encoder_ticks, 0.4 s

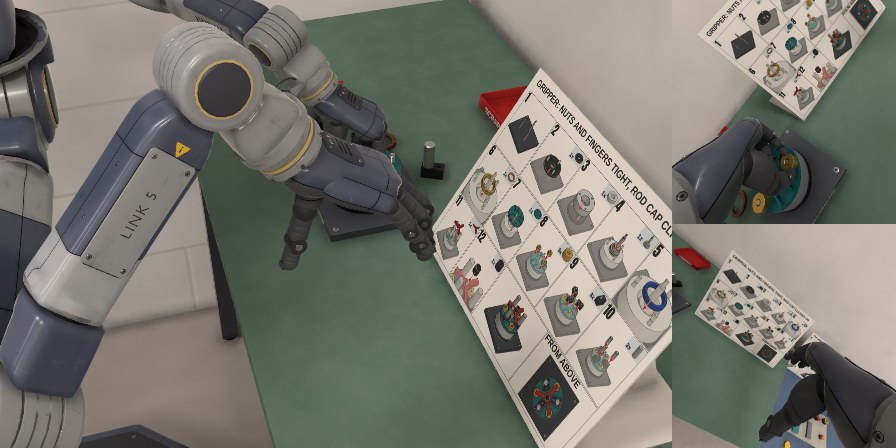R joints 90 71 -50 118 77 -99 15, 375 -380 327, 0 0 -100, 100 0 0, 96, tips 15 -12 123, 21 106 124, 4 106 125, -13 107 122, -28 104 102. L joints 35 58 -93 94 34 -61 43, 511 43 82, 0 0 -100, -92 40 0, 9, tips 15 -31 124, 16 -65 125, 7 -44 65, -10 -41 58, -21 -41 53. Torso joints 657. Base. Camera 199 -974 865, 20 74 -64, 96 -28 -2
3073,2854,1483,3390,2928,927,2218,96,15,-12,123,21,106,124,4,106,125,-13,107,122,-28,104,102,2445,2711,991,3122,2436,1355,2537,9,15,-31,124,16,-65,125,7,-44,65,-10,-41,58,-21,-41,53,657,0,0,2048

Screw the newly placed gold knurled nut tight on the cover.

3074,2853,1483,3390,2928,927,2217,96,15,-12,123,21,106,124,4,106,125,-13,107,122,-28,104,102,2473,2795,951,3050,2769,1519,2092,0,16,-46,119,18,-49,120,7,-45,63,-11,-42,56,-22,-42,51,657,0,0,2048
